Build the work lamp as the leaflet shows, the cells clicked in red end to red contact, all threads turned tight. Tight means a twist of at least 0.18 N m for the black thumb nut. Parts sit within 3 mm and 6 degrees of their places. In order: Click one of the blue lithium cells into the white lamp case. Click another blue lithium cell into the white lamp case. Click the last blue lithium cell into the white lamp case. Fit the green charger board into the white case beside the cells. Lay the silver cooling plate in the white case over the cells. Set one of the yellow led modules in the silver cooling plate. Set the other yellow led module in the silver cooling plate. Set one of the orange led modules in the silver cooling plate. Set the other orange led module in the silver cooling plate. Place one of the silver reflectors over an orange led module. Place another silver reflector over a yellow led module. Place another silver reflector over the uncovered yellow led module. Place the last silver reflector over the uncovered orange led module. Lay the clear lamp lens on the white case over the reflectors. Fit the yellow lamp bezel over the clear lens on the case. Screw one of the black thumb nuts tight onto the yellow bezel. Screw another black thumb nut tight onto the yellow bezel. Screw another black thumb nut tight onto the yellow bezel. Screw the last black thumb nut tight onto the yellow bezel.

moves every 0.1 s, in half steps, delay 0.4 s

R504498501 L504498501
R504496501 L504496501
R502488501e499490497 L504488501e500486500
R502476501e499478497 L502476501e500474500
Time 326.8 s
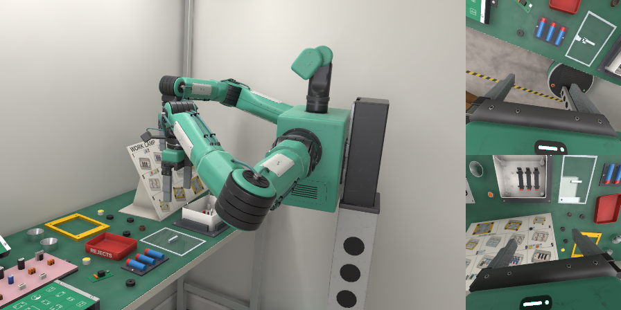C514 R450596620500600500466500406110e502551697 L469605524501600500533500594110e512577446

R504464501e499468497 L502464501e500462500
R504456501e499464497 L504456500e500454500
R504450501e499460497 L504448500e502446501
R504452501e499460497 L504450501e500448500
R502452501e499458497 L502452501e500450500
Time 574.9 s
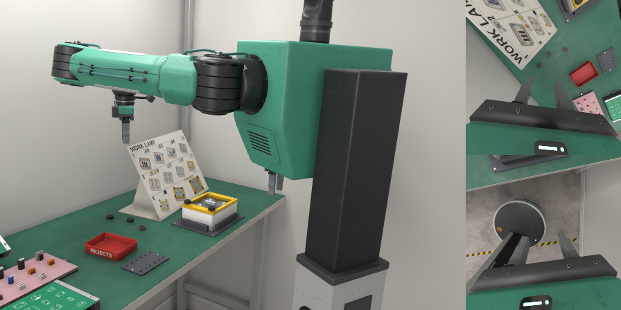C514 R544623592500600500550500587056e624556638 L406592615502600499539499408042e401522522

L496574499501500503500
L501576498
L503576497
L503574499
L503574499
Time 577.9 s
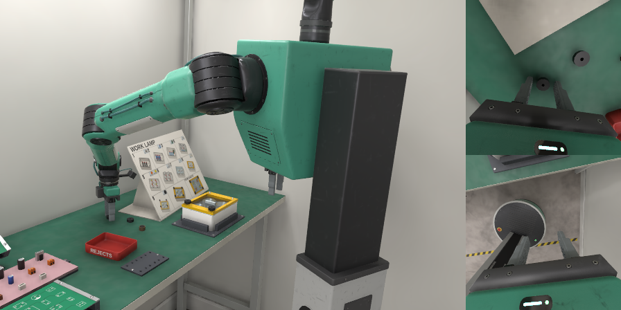C514 R544623592500600500550500587056e624556638 L399664613502600500550499414040e415561534

hold
L504474495500498500500
L511452487500490500500
L533444470502470501500e458452464
L564450452500448500500
L586454450500436500500
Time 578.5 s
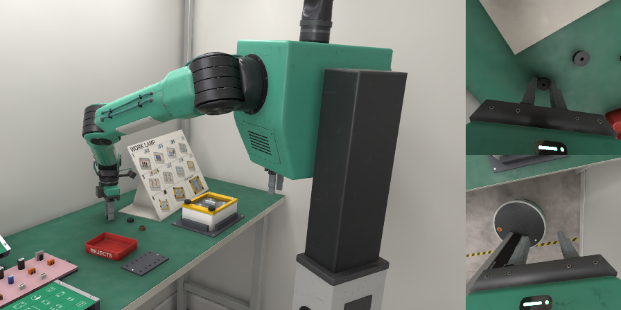C514 R544623592500600500550500587056e624556638 L399663612502600500551499414025e414560533

L598456458498434499500
L603458471499434497500
L610460482499432497500e497482503
L616462500500434500500e508486524
L621466519500438500500e521498545
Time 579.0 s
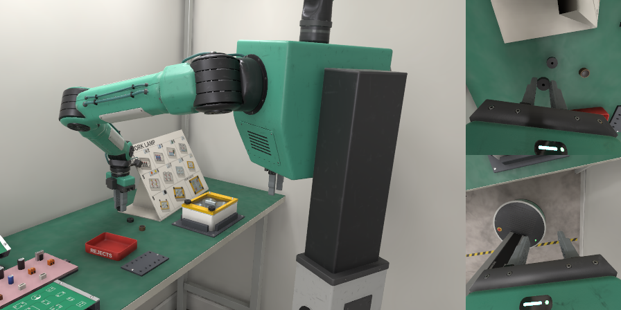C514 R544623592500600500550500587056e624556638 L413651603500600501579500439025e405549523

L618470544500444500500e536506568
L613476563499452497500e551512584
L607480578501458498500e562512590
L603482583501462498500e570512591
L600486586500464500500
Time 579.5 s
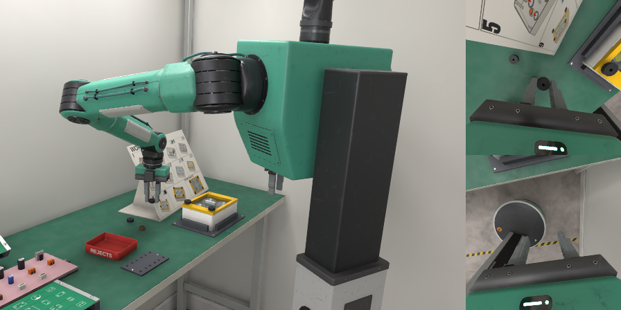C514 R544623592500600500550500587056e624556638 L442641603501600501600499493025e405545525

L597486587502464501500
L594486585502466501500
L587486579503470499500e590508571
L570488563503476499500
L547492544502484501500
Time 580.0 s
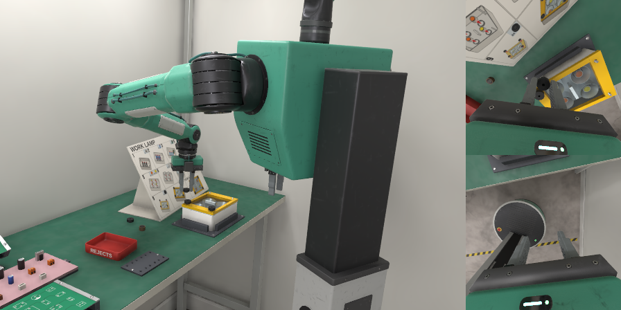C514 R544623592500600500550500587056e624556638 L472637627501600500595499533025e426549552

L523496519502492501500
hold
hold
hold
L501498498
